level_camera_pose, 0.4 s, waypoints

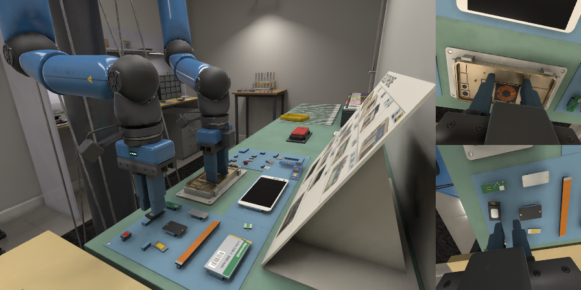R -131 232 384, 0 100 0, 87 0 -50, 17. L -12 252 551, 0 100 0, -51 0 -86, 45. Base. Camera 282, -1 30 95, 100 4 0
R467558346500600500587500450017 L497563388500600500449500414045 B500500500

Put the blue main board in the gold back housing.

L497562388500600500449500414044
